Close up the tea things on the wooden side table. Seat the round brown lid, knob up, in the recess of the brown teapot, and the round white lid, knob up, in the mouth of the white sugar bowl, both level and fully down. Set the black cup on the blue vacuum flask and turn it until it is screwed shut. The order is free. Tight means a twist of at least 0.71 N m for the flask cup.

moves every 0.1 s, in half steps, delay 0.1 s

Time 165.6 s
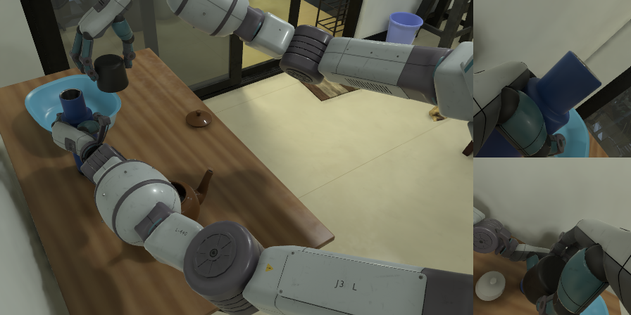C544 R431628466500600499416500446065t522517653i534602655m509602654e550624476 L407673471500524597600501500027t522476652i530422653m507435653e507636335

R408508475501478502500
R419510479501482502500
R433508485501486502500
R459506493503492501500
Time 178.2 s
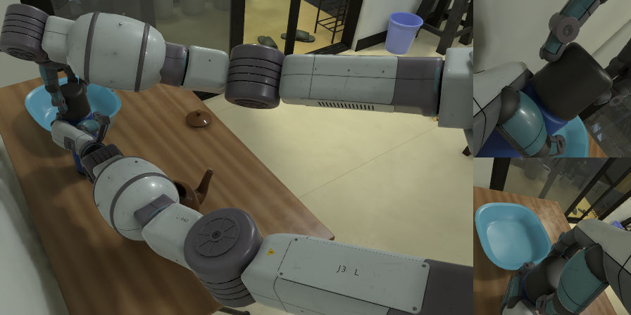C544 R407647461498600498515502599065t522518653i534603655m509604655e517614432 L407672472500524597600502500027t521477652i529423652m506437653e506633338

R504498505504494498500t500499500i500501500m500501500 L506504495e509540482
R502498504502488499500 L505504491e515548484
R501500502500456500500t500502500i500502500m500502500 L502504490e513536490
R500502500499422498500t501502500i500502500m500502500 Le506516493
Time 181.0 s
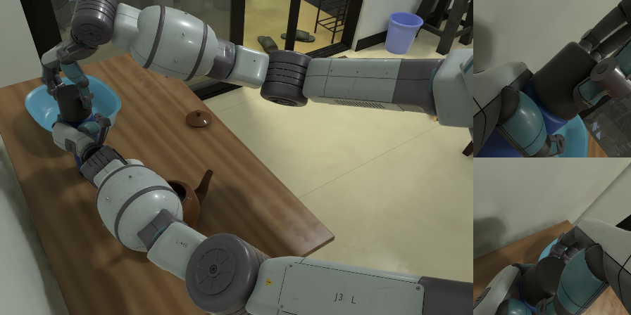C544 R408647461500600499416501555064t520512653i534597654m509596654e538632459 L408672470501523597600501499026t522476651i529422653m506436653e508640333

R496500502503532501500
R496500502503532501500
R496500502503532501500
R496500502504532503500
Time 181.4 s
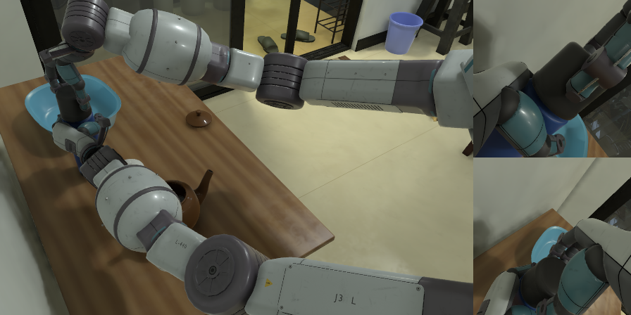C544 R408647461501600498430502571064t519511653i534597654m509596654e535631455 L408672470502523597600500498026t522476651i529421653m506436653e507640333

R495500503504532503500e483488484
R495500503504532503500t506531496e483480488
R495500504503532501500 Le510504517
R495500503503532501500
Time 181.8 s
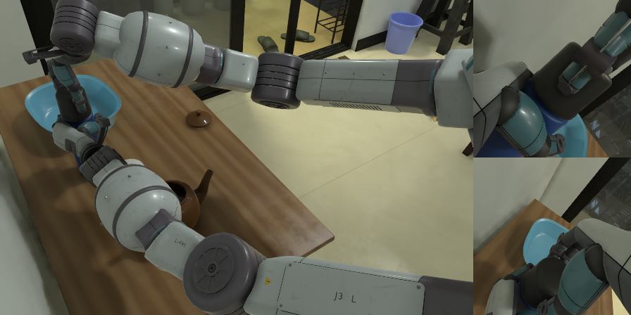C544 R408647461501600498447502585064t518511653i534597654m509596654e532629452 L408672470502524597600500498026t522476652i529421653m506436653e507640332

R495500503504532503500t508532496i498491499 Lt500479497i501510498m501512494
R495500503505532502500
R496502502505532502500
R496502502505532502500 L495504504
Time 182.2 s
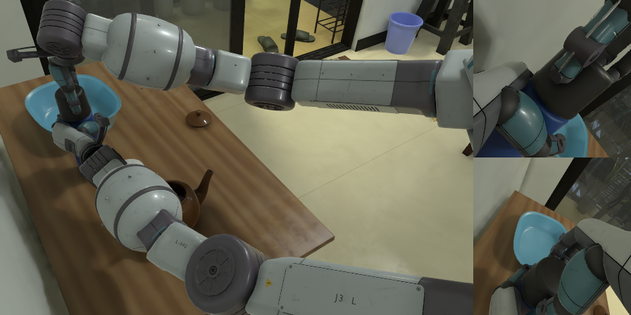C544 R408647461501600498466502594065t520512653i533598655m509596654e527626447 L408672470502524597600499498026t523476652i530421653m506437653e507640333

R495500503505532502500
R495500504504528500500
hold
Lt498479497
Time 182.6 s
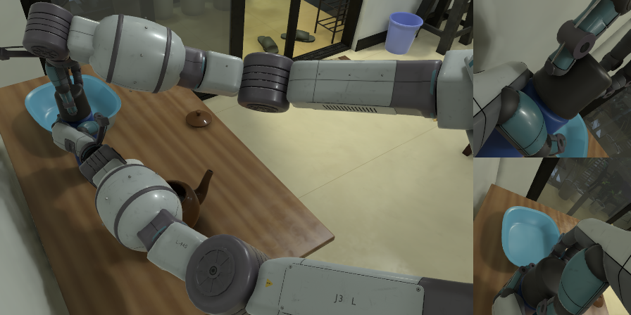C544 R408647461501600498482502598065t519512653i533598655m508596654e524624442 L408672470502524597600499498026t523476652i530421653m507437653e508641333

R497502504504502503500
Rt509531496
hold
R498502501500500500500
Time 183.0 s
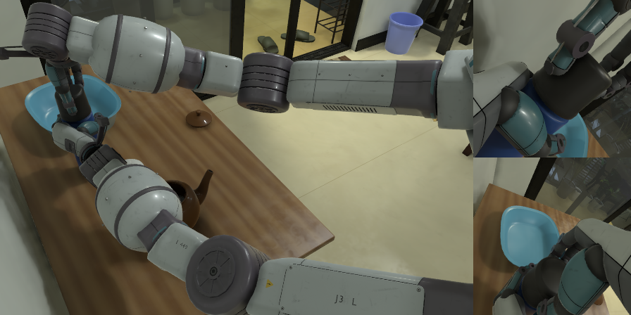C544 R408647461500600498483502598065t519512653i533598655m509596654e524624442 L408672470502524597600499498026t523476652i530421653m507437653e508641333

hold
hold
hold
R498502501500500500500
hold
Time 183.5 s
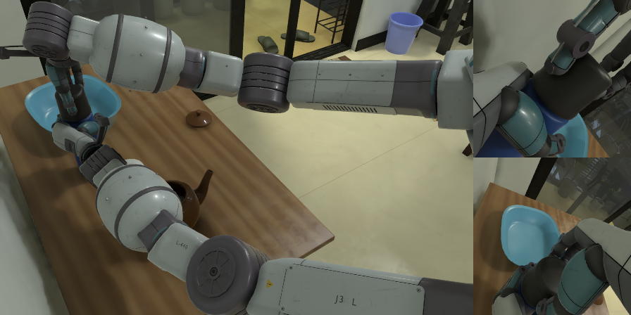C544 R409647461501600497482503598064t520512653i533598655m509596654e524624442 L408672470502524597600499498026t522476651i530421653m507437653e508641333

hold
Rt508531496i499488499
hold
R496500502503502501500t504516499i499494499m500494499
R493500503505500502500t499500500i500499500m500499500
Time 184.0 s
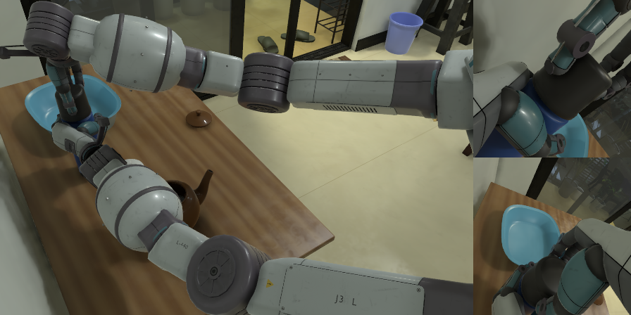C544 R409647461501600497482503598064t521513653i533599655m509597654e524624442 L408672470502524597600499499026t522476651i530421653m507437653e508641333

R491500504t500499500i500501500m500501500
R493500503503498501500
R496500502503482501500t502501500i500502500m500501500
R499500503503458501500t502500500i500502500m500501500
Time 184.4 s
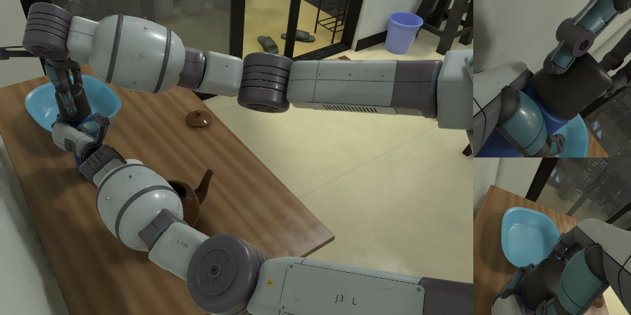C544 R408647461500600499481501598069t518509653i533599655m508598654e524624442 L408672470501524597600500499026t522476651i530421653m507437653e508641334

R500502504500430500500t502497500i500505500m500505500
R502504504498404501500t501494500i500508500m500512500
R501502502498390501500i500508500e565524582
R501502502498388501500t501498500m500506500
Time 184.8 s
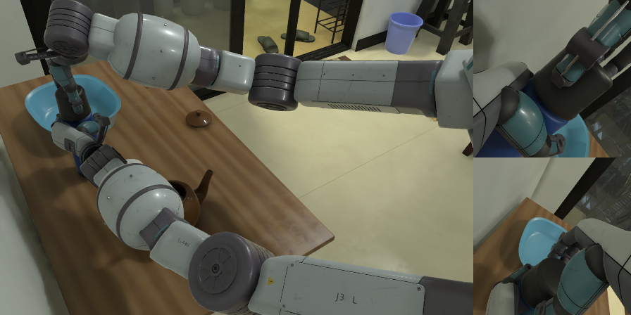C544 R408647461500600500441500581076t521507653i533604655m508603655e532630452 L407672470500524597600500500026t522476651i530421653m507437652e509641335

R499500503496408502500t500502500
R498502501496450502500
R498500501496484502500 L500504500
hold
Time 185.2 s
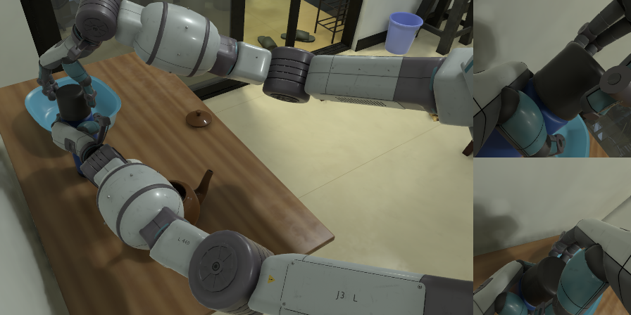C544 R408647461500600501405500532083t521506653i533609655m508609655e540631462 L407672470500524597600501500026t522476651i530421653m507437652e508640335

hold
R499502503 L503504501
hold
R498504501
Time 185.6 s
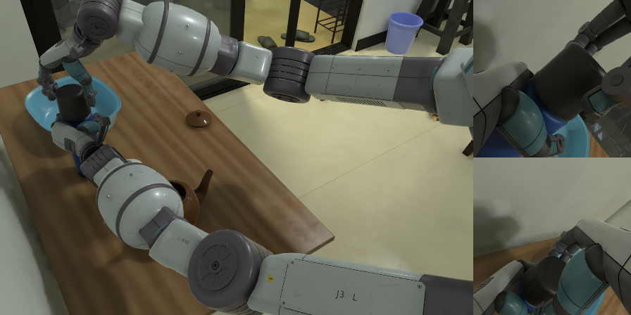C544 R408647461500600500405500532083t521506653i533609655m508609655e541631462 L407672470500524597600501500026t522476651i530421653m507437652e508640335

R498504501
hold
hold
R499502498t500503500i500499500m501499500
R498502496t500506500i500496500m501495500
